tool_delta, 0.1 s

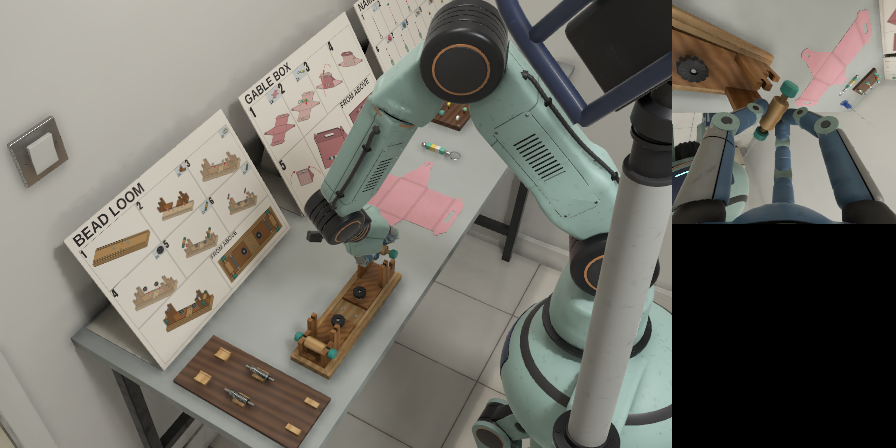R 81 954 915, 34 78 52, 40 -62 67, 12, tips 0 -29 152, 6 2 146, -6 2 145. Base. Camera 1070, 0 71 71, 100 0 0

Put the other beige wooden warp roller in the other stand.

R500492525497501500488t500507498i495496497m505496497 B500500500
